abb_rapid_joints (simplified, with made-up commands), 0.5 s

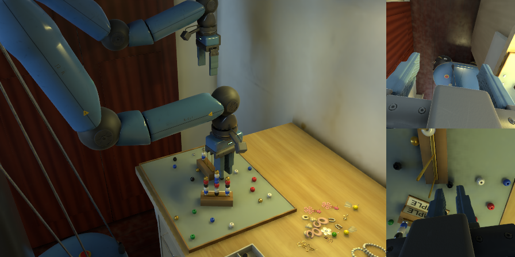R joints -2 13 83 0 -96 -100, 519 -196 46, 0 1 -100, 97 22 0, 20. L joints -1 38 70 0 -108 1, 645 204 196, 0 0 -100, 0 -100 0, 94. Torso joints 704. Base. Camera 141 -957 695, 30 80 -51, 93 -37 -3
T_ROB_R: MoveAbsJ [-2.4,13.3,82.5,0.3,-95.9,-100.5], v10, fine, tool0;
T_ROB_R: g_MoveTo 19.9;
T_ROB_L: MoveAbsJ [-1.2,38.0,70.4,0.0,-108.4,1.2], v10, fine, tool0;
T_ROB_L: g_MoveTo 94.0;
Set_torso [704.4];
Set_base [0.0,0.0,0.0];

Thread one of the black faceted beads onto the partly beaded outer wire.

T_ROB_R: MoveAbsJ [-2.4,13.4,78.5,0.3,-91.9,-100.4], v50, fine, tool0;
